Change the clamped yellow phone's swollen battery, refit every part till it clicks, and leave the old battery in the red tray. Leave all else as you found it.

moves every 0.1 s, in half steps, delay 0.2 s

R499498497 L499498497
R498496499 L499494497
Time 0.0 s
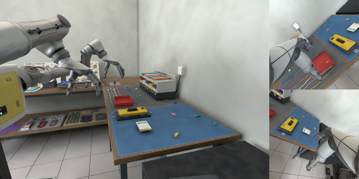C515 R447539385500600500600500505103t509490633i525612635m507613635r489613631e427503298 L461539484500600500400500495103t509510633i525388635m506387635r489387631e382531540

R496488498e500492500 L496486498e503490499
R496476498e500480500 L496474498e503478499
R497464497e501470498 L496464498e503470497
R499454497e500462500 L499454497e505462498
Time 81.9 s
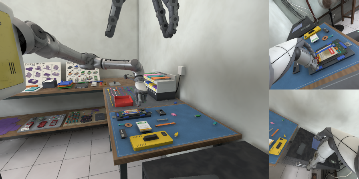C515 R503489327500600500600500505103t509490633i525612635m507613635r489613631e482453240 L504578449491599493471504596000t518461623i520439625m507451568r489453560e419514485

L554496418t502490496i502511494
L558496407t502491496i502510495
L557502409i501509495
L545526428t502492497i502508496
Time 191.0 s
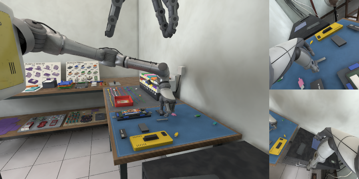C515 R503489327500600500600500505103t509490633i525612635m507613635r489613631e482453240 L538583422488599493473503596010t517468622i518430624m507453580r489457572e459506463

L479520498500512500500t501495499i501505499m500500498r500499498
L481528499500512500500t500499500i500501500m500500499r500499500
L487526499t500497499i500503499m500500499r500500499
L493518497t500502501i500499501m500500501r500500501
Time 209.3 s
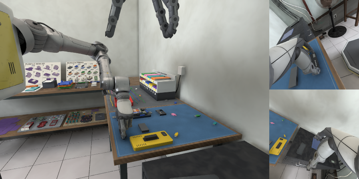C515 R503490327500600500600500505103t509490633i525612635m507613635r489613631e482453240 L483587389492600496467502594041t512489634i517411636m507452568r489455561e439497481

L499482497t502478497
L499482497t502479498
Lt502479498
Lt502479498
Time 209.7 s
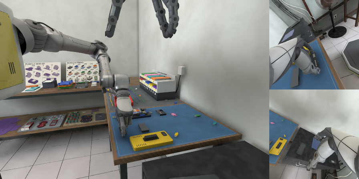C515 R503489327500600500600500505103t509490633i525612635m507613635r489613631e482453240 L483584389492600495467502594041t512489634i517411635m507452568r489454560e438494481

Lt502478498
Lt502478498
L498494499t502478498
L498480506t502478498
L496464516t502478498
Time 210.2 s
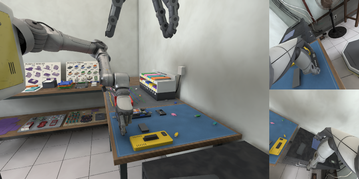C515 R503489327500600500600500505103t509490633i525612635m507613635r489613631e482453240 L483583389492600495467502594041t512489634i517411635m507452568r489454560e438494481

L492464544t502478498
L487476573t502478498
L487488592499500502500t502478498
L485494598t502478498
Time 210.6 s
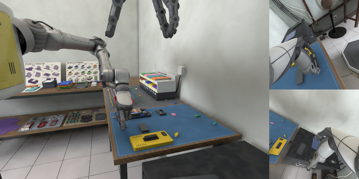C515 R503490327500600500600500505103t509490633i525612635m507613635r489613631e482453240 L483578393492600496467502594041t512489634i517411635m507452568r489454560e435487484

L488496597t502478497
L488498597501500503500t502478497e460472512
L485500598t502478498e460476512
L487500594t502479498
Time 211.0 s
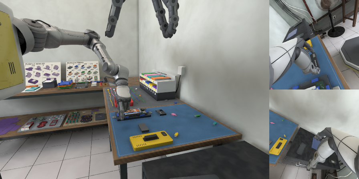C515 R503489327500600500600500505103t509490633i525612635m507613635r489613631e482453240 L480576413492600495467503594041t512489634i517411635m507452568r489454560e424477488

L489514578501502503500t502479498
L492528555t502478498
L497530529t502478498
L497524507t502478498
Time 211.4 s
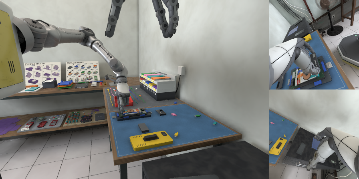C515 R503489327500600500600500505103t509490633i525612635m507613635r489613631e482453240 L478577432491599494467502594041t512489634i517411635m507452568r489454560e416473490

L499514497t502478498
L497504497t502478497
Lt502479498
Lt502478498
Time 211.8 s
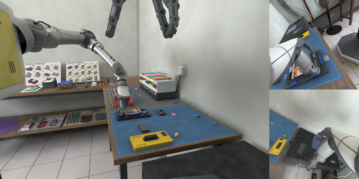C515 R503490327500600500600500505103t509490633i525612635m507613635r489613631e482453240 L477583436490599495468502595041t512489634i517411635m507452568r489454560e417476490

Lt502484499i501516499
Lt500495500i500505500
Lt500501500i500499500
hold
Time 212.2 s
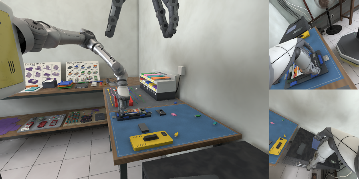C515 R503490327500600500600500505103t509490633i525612635m507613635r489613631e482453240 L477583436490599495468502595042t512489634i517411635m507452568r489454560e417476490

Lt500501500
Li500499500
Lt499503500i500497500
Lt499504500i500496500
Li500496500m500500501r500501501
Lt500501500i500497500m500501506r500502505
Lr501503507
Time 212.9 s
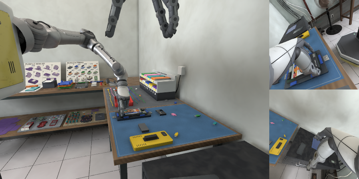C515 R503489327500600500600500505103t509490633i525612635m507613635r489613631e482453240 L477583436490599495468502595049t511494634i517405635m507452568r489454560e417476490

L498496499m500500506r501502508
L498492499m500500506r500500506
L499488497m500500506r500500504
L499484497
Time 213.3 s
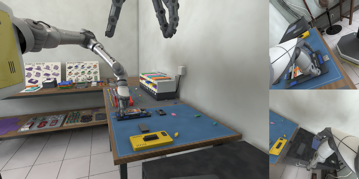C515 R503489327500600500600500505103t509490633i525612635m507613635r489613631e482453240 L477583436490599495468502595050t511494634i517403635m507452575r489457568e417476490

L499482497
L499484497
L498488499
L498494499t500501500
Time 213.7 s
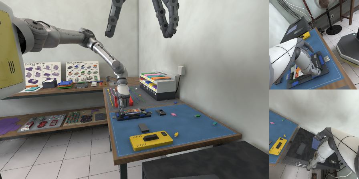C515 R503489327500600500600500505103t509490633i525612635m507613635r489613631e482453240 L477580436490599495468502595050t511494634i517403635m507453580r489457571e416475491

hold
hold
L498498499501498498500t500498500i499504500
L498498499502498496500t501495500i500507500
L501498498502498496500t502491500i500510500
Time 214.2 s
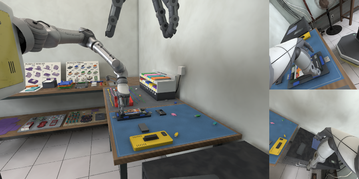C515 R503489327500600500600500505103t509490633i525612635m507613635r489613631e482453240 L477579436491599495468502595050t511495634i517403635m507453580r489457571e415474491

L501498498500498496500t502490500i500511500
L501498498500496494500t502490500i500510500
L500500500t502492500i500505500
L498500499502498496500t499502500
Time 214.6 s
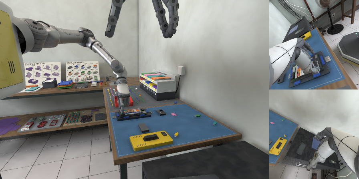C515 R503489327500600500600500505103t509490633i525612635m507613635r489613631e482453240 L478579436494600495466502594035t513485634i516415635m507453580r489457571e415474491

L499502497t500497499i501507499m500500499r500500499
L499502497502500496500t500501500i500502500m500500501r500500501
L498502499t501496500
L498502499501498498500t500496500i500503500m500501500r500499500
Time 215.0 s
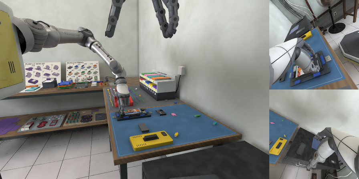C515 R503489327500600500600500505103t509490633i525612635m507613635r489613631e482453240 L478580436496600496465502594027t513481634i517422635m507453579r489457571e414473491

L499502497501498498500t501489498i501510498m500500497r500500497
L499504497t500499500i499500500m499500500r500500499
L499506497i499495500m500500501r500500501
L499510497i499492501m500500502
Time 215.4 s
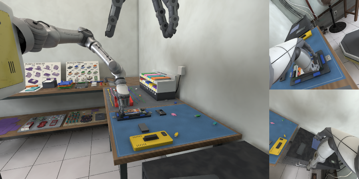C515 R503489327500600500600500505103t509490633i525612635m507613635r489613631e482453240 L478580437498600497464502593021t514478634i517428634m507453578r489456570e414473491

L499512497i499494501
L499516497i499494501
L499520497i499493501
L499522497i499492502
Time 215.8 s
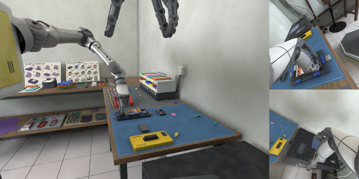C515 R502489327500600500600500505103t509490633i525612635m507613635r489613631e483453240 L478581437498600497464502593023t514478634i517424635m507453580r489456571e414474491

L499526497i499491502
L499528497t500499501i499490502
L499532497i499489501
Li498488501
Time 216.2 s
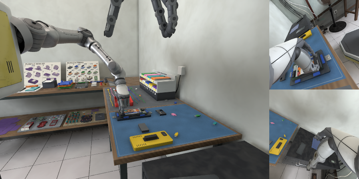C515 R502489327500600500600500505103t509490633i525612635m507613635r489613631e483453240 L478581437498600497464502593024t514479634i517425635m507453580r489456571e414474491

Li498487501
Li498486502
Li498485502
Li498484502
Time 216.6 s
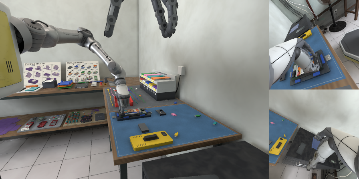C515 R502489327500600500600500505103t509490633i525612635m507613635r489613631e483453240 L478581437497600498464501593024t514479634i517425635m507453580r489456571e414474491

Lt500498501
Lt500499501i498482501
L499522497t500500501i498480501e507510499
L499514497t500501501i498479501e510504498
L497504497i498481500
L497496497t500502500i499491499
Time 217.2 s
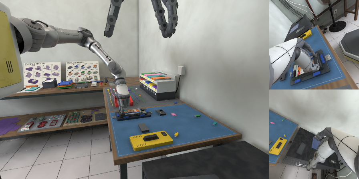C515 R502489327500600500600500505103t509490633i525612635m507613635r489613631e483454240 L478581437497600498464501593024t514478634i517422635m507453580r489456571e415474491

L499488497i501510500
L497482497i501514500
L495484496i501512500
hold
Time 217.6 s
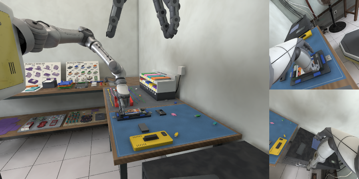C515 R503490327500600500600500505103t509490633i525612635m507613635r489613631e482453240 L479580437497600497464502593033t514479635i515407635m507453580r489456571e414473491

hold
hold
L518490503t500502500i500498500
L543484507t499506500i500495500
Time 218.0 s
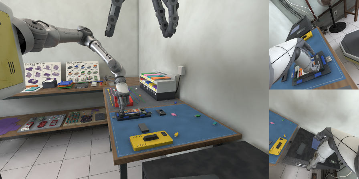C515 R503489327500600500600500505103t509490633i525612635m507613635r489613631e482453240 L478578437498600497464502593028t514480635i516418636m507453580r489456571e413472491

L573486511499502502500t499509500i500491500
L594494513t498510499i500490500
L608496517499502502500t498511499i500489500e576542478
L608498517501504503500i500492500e583542472
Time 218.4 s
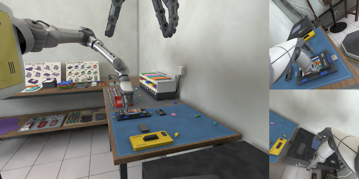C515 R503489327500600500600500505103t509490633i525612635m507613635r489613631e482453240 L486576438497600496465502593035t513485635i516413636m507453580r489456571e417474490

L608496517e584540464
L608496517502502501500e584542459
L608498517502502501500e591544449
L608498517501502503500e595548438
